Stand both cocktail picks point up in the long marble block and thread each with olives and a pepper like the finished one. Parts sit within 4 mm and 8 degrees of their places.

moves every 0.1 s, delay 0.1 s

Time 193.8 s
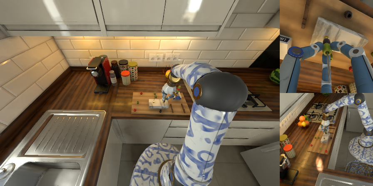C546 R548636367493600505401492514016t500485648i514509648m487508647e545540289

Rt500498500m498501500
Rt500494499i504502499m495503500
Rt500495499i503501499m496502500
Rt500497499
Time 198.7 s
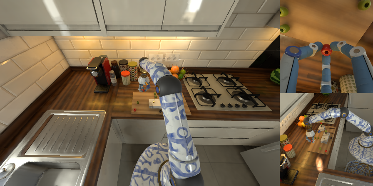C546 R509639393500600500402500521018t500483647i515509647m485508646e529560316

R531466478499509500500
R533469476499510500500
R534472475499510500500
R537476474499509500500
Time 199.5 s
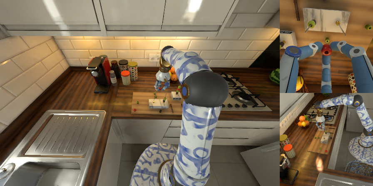C546 R541615371499600500412500547018t500483647i515509647m485508646e542539289

R517498488499503499500
R509500494
R503500498500501500500
hold
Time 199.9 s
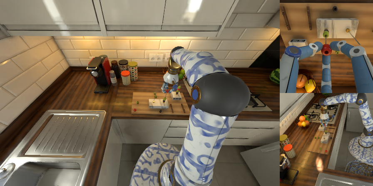C546 R548615366500600499414500551018t500483647i515508647m485508646e543538286

hold
R499504502
R500508503
R500512502
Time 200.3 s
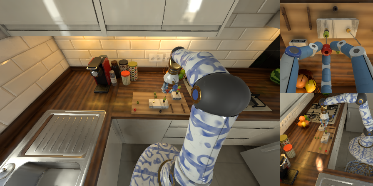C546 R548616366500600499414500551018t500483647i515508647m485508646e543538287

R500516500
R500523500
R500528500
R500524500
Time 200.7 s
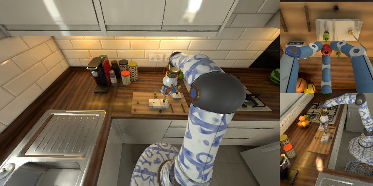C546 R548623367500600499414500551018t500483647i515508647m485508646e543539288

R500516500i496498498m503499499
R500509500t500501500i499499500m501500500
Rt500499500i501500500m499500500
Rt500498500i501501500m499501500
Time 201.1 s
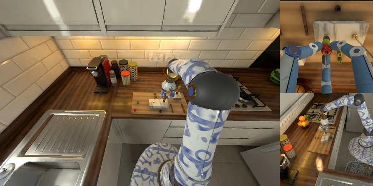C546 R548631367500600499414500551019t500483647i515508647m485509647e543540290

Rt500498500i502501500m498501500
R500500500t500497500i502501500m498501500
Rt500497500i504502500m497502500
Rt500497500
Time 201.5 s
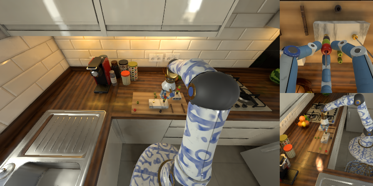C546 R548631367500600499414500551024t500480647i517509647m483510647e543540290

Ri502502499
R500498500
R500493500
R500484500t500501500i499499500m501500500
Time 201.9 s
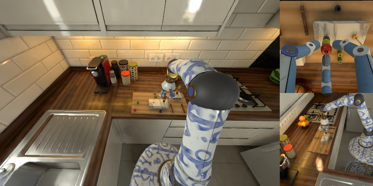C546 R548630367500600499414500551029t500477647i520511647m481511647e543540290

R500471500
R498462504
R492469519t500501500i499500500
R485484534
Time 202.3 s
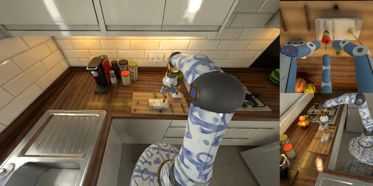C546 R547619368500600500414500551027t500478647i519510647m481511647e543539288

R482504540
R482520538
R485532533
R487539529
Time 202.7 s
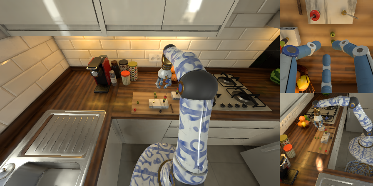C546 R539621385500600499414500551027t500479647i518511647m482511647e540550306

R488541525
R490540521e492522522
R493531515
R496520509
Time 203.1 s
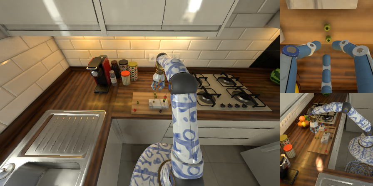C546 R535636394500600498414500551027t500479647i518511647m482511647e538557314

R498509504
hold
hold
hold
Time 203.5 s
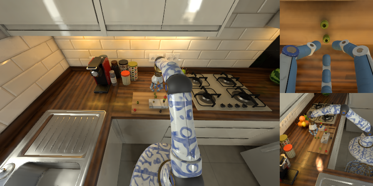C546 R534641396500600499414500551027t500479647i518511647m482511647e537560317

R500506499
R500513499
R500520499
R500523499
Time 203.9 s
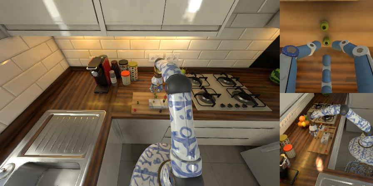C546 R534645396500600499414500551027t500479647i518511647m482511647e537561317

R500520500
R500515500t500503500i498498500m502498500
R500508500t500505500i496497500m504497500
R500503500t500505500i496497500m504497500
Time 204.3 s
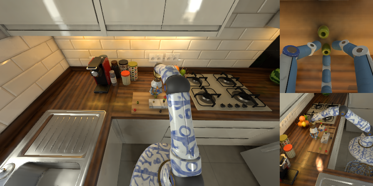C546 R534653396500600499414500551024t500480647i518510647m482510647e537563319

Rt500505500i495498500m505497500
Rt500505500i495498500m505498500
Rt500501500i499500500m501500500
Rt500503498i495497497m505497497
R500499500
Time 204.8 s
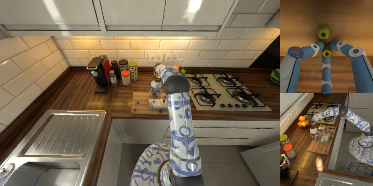C546 R534653396500600499414500551016t500485647i514508647m486508648e537563319

R500491500i496497497
R501481498m504498498
R504469492500501500500
R507460485500503500500
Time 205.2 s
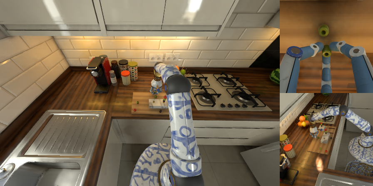C546 R534649396500600499414500551015t500485647i514507646m486507646e537562318

R510455479500504500500
R511454475500504500500
R513455471499504500500
R515458467499505500500
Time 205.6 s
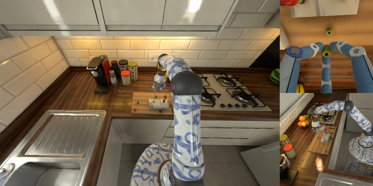C546 R538631387499600500417499556015t500485647i514507646m486508646e539551307

R517466463499504500500
R518475461499503500500
R515486468499503500500
R510495478
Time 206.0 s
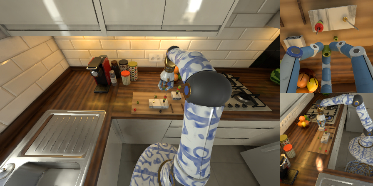C546 R546615370499600500421499561015t500485647i514507646m486508646e542539288

R505499490
R502500497i497499499
hold
hold
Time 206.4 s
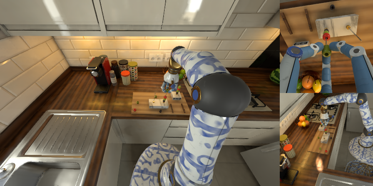C546 R548614366499600500421499562015t500485646i514507646m486508646e543538285

R500504500
R500510500
R500516500
R500520500
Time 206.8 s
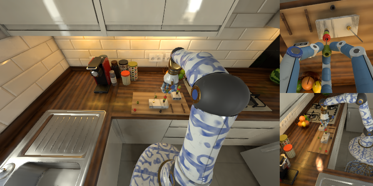C546 R548616366499600499421500562015t500485646i514508646m486508646e543538286

R500520500
R500518500m503498499
R500511500t500501500i499500500m501499500
Rt500499500i501500500m499500500
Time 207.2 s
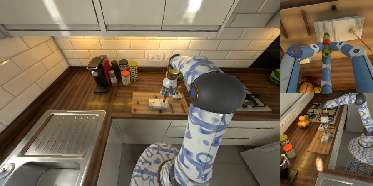C546 R548625366499600499421500562015t500485646i514508646m486508647e543539288

R500500500t500498500i501501500m499501500
Rt500498500i502501500m498501500
Rt500497500i502501500m498501500
Rt500496500i503502500m497502500
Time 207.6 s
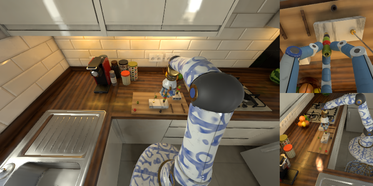C546 R548626366499600499421500562018t500483647i515508647m485509647e543539288

hold
hold
R500492500500501500500
R500484500500503500500
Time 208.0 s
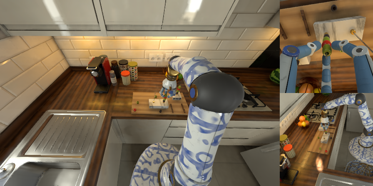C546 R548626366499600499421500562025t500480647i518510647m482510647e543539288

R499477498500509500500i499500500
R498474495500515500500m501500500
R494481487500517500500
R491493480500518500500
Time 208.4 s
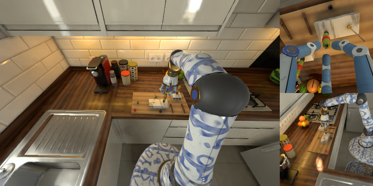C546 R547617365499600500430500572025t500479647i518510647m482510647e542538285

R490507478499519500500
R490519480499519500500
R492524485500518500500
R495524489500518500500
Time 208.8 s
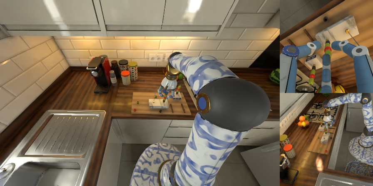C546 R543619356500600499453500588025t500479647i517510647m483510647e541535277

R496526492500518500500
R496528493500518500500
R496529492500518500500
R496529492500517501500
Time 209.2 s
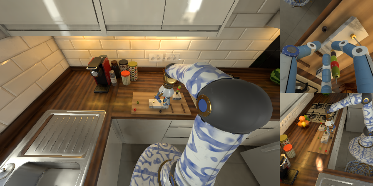C546 R541632352500600500483500599025t500479647i517510647m483510647e541535278

R497523494500513501500
R499515496500509500500
R500507498
R500502500500501500500
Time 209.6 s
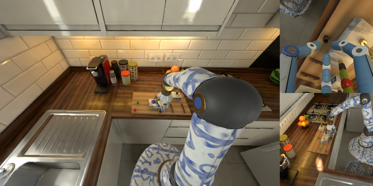C546 R540641349499600499500501600025t500479647i517510647m483510647e540536279

hold
hold
R500505500
R500512500
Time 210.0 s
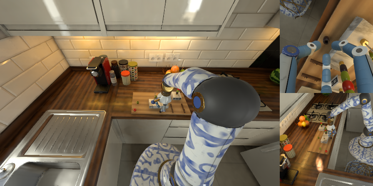C546 R540641349499600499501501600025t500479647i517510647m483510647e540536280

R501519501
R501522501e494504513
R500519500
R499514500t500503500i498498500m503498500
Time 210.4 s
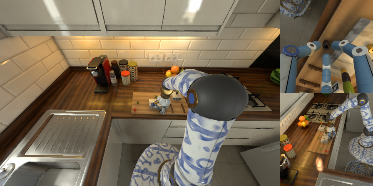C546 R540649349499600499501501600025t500479647i517510647m483510647e538538284

R500508500t500505500i496497500m505497500
R500503500t500505500
Rt500505500i496498500m505497500
Rt500505500i496498500m505497500
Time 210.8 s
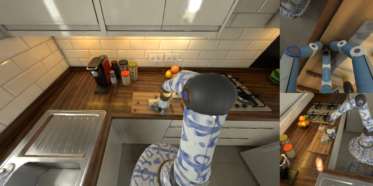C546 R540654349500600499501501600016t500484647i514508647m487508647e538539287

Rt500502499i498499499m503498498
Rt500503498i495497497m505497496
R500499500
R500493500m504497497
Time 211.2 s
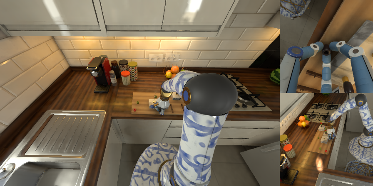C546 R540653349500600499501501600014t500485647i513507647m488508647e538538286

R500484500i497498498m504497498
R498473502500496500500
R496464506500492500500
R493458510500490500500
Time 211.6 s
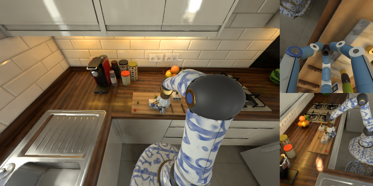C546 R539644350499600500497500600014t500485647i513507646m488507646e539536281

R490455513500488500500
R489455516500486499500
R488457517499486499500
R485463520499487500500
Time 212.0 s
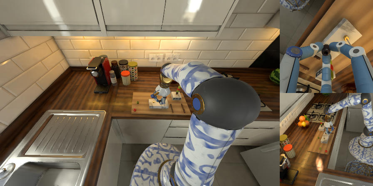C546 R535627355500600500481500598014t500485647i513507646m488507646e539536279

R484471523500489501500
R486483520500492500500
R490493515500495500500
R494498509
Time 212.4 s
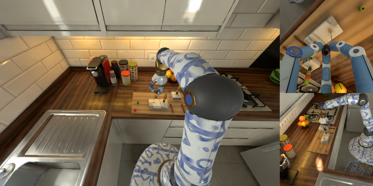C546 R529615364500600499465501594014t500485647i513507646m488507646e537538284

hold
hold
hold
R500504501
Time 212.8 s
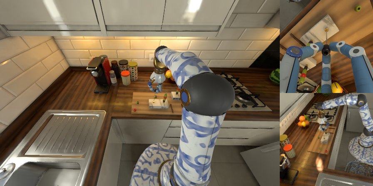C546 R528614366500600499463501593014t500485647i513507646m488507646e536539286

R500509502
R500513501
R500517500
R500526500
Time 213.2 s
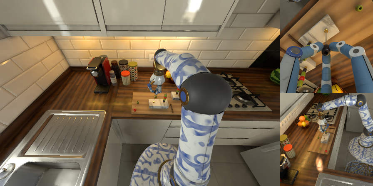C546 R528619367500600499464501593014t500485647i513507646m488507646e536539287

R500535501
R500540501
R500539500500499500500
R500529499
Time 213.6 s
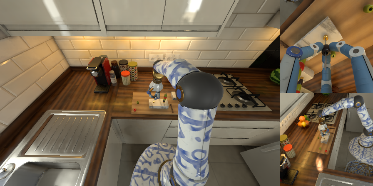C546 R528636367500600499463501593014t500485647i513507646m488507646e535542293

R500519500i498498499m503498499
R500510500t500501500i499499500m501499500
Rt500499500i501500500m499500500
R500500500t500498500i501501500m499501500
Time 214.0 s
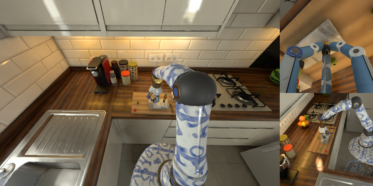C546 R528642367500600499463501593015t500484647i513507646m487508647e535543294

Rt500498500i502501500m498501500
Rt500497500i502502500m498501500
Rt500497500i503502500m497502500
hold
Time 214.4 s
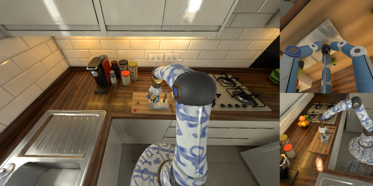C546 R528642367500600499463501593020t500481647i515509646m485509647e535543294

R500498500m498501500
R500492500
R500483500t500499500i501501500m498501500
R500470499
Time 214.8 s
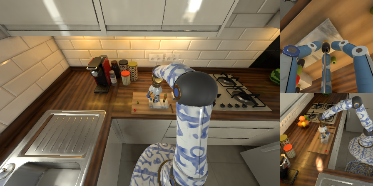C546 R528639367500600499463501593024t500480647i517510646m483510647e535542294

R500458500
R501452502
R504454508
R509474521
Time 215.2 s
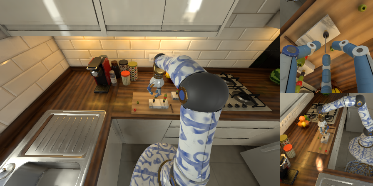C546 R528621368500600500463500593026t500479647i518511646m482511647e536540289

R513499533
R512523533
R510539526
R508544520
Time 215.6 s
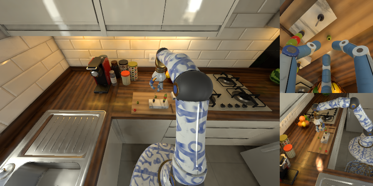C546 R533623380500600498463501593026t500479647i518511646m482511647e537545299

R506544517
R504534511
R502521506e496508508
R501510502
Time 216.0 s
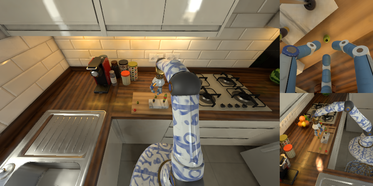C546 R535640386500600498463501593026t500479647i518511646m482511647e537552308

hold
hold
hold
R500506500
R500513500
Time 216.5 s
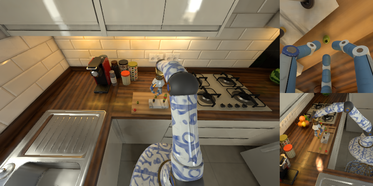C546 R535641387500600499463501593026t500479647i518511646m482511647e536553309

R500519500
R500522500
R501520500
R501515500t500504500i498499500m503498500
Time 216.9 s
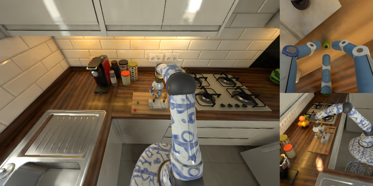C546 R535649387500600499463501593026t500479647i518511646m482511647e536555312

R500507500t500506500i496498500m505497500
R500503500
Rt500506499i496497500m505497499
Rt500506500i496497500m505497500
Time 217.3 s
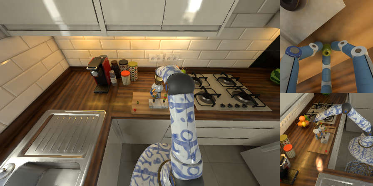C546 R535653387500600499463501593017t500484647i515509647m486508647e536556313

Rt500502499i498499499m503498499
Rt500503498i496497497m505497497
R500499500
R500493500i496498498
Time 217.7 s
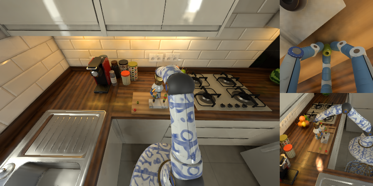C546 R535653387500600499463501593015t500485647i514508646m487508647e535556313

R500484499m503498498
R499472496500496500500
R497463492500492500500
R495458487500490500500
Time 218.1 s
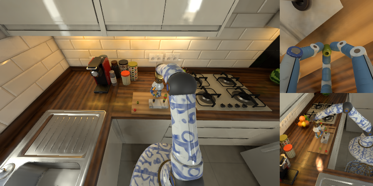C546 R535646386500600499461501592015t500485646i514508646m487508646e536554310

R494455483500488500500
R493455480499486500500
R493458479499485500500
R491464476499487500500
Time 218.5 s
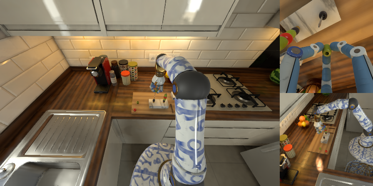C546 R532627379500600500445500583015t500485646i514509646m487508646e537546300

R490471473499490500500
R492482477500493500500
R494493483500495500500
R496498491
